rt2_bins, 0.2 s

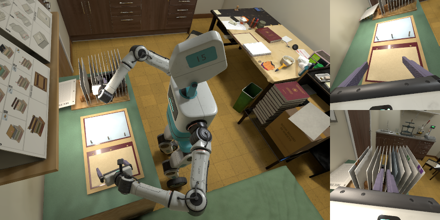R 539 -288 263, 11 -90 -42, -99 -12 0, 11. L 521 236 123, 32 -63 -71, -94 -30 -16, 128. Base. Camera 408 610 1151, -21 -56 -80, -97 20 12

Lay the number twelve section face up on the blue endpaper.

0 129 116 122 129 129 127 233 128 128 128 128 128 128 0 128 128 128
